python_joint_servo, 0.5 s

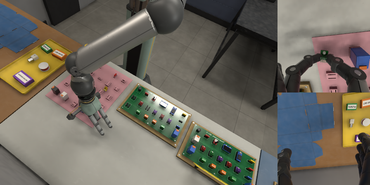R joints -34 136 23 90 -69 37 30, 536 -449 333, 0 0 -100, 0 100 0, 126, tips 0 -75 145, 23 74 147, 0 74 147, -23 74 147. L joints 93 21 -128 73 -58 10 -135, 610 217 32, 1 7 -100, -16 -98 -7, 6, tips 0 13 144, 23 -94 136, 0 -11 146, -23 -92 138. Torso joints 780. Base. Camera 795 484 728, -51 -21 -84, -56 82 13
right.servo_j([-0.589, 2.379, 0.407, 1.574, -1.205, 0.644, 0.531])
right.gripper.move(0.126)
right.move_thumb(0.000, -0.075, 0.145)
right.move_index(0.023, 0.074, 0.147)
right.move_middle(0.000, 0.074, 0.147)
right.move_ring(-0.023, 0.074, 0.147)
left.servo_j([1.626, 0.375, -2.227, 1.274, -1.014, 0.170, -2.358])
left.gripper.move(0.006)
left.move_thumb(0.000, 0.013, 0.144)
left.move_index(0.023, -0.094, 0.136)
left.move_middle(0.000, -0.011, 0.146)
left.move_ring(-0.023, -0.092, 0.138)
torso.move(0.780)
base.move(0.000, 0.000, 0.000)

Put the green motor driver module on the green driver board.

right.servo_j([-0.588, 2.379, 0.407, 1.575, -1.205, 0.643, 0.532])
left.servo_j([1.649, 0.503, -2.092, 1.387, -1.167, 0.130, -1.846])
left.gripper.move(0.000)
left.move_thumb(0.000, -0.007, 0.134)
left.move_index(0.023, -0.082, 0.143)
left.move_middle(0.000, 0.021, 0.128)
left.move_ring(-0.023, -0.090, 0.140)
